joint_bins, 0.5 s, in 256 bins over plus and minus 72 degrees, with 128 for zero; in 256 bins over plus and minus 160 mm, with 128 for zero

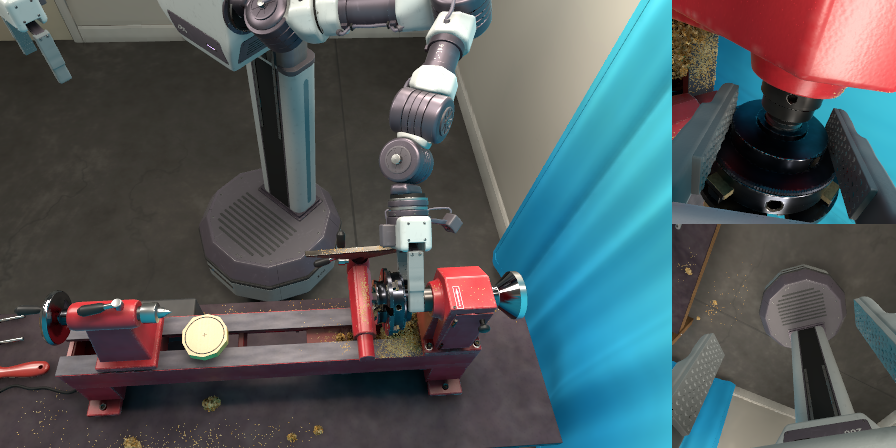R joints 141 2 -105 84 -84 52 168, 445 9 432, 0 0 -100, 0 -100 0, 104. L joints 56 124 -75 111 -25 -21 33, 319 749 284, 59 58 -56, 40 40 83, 67. Torso joints 687. Camera 654 859 987, -44 -35 -83, -66 75 3

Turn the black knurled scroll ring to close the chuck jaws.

128 128 128 128 128 128 128 255 77 114 192 80 66 183 126 141 128
